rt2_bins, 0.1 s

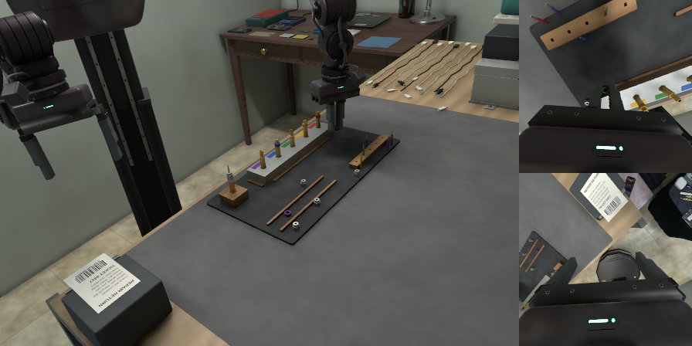R 460 -53 221, 16 7 -99, -16 -98 -10, 110. L 281 512 56, 4 -5 -100, 7 -100 5, 12. Base. Camera 1133 91 539, -82 20 -54, 31 94 -13

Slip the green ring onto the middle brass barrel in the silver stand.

0 128 128 128 128 128 128 0 128 124 134 123 123 116 254 128 128 128
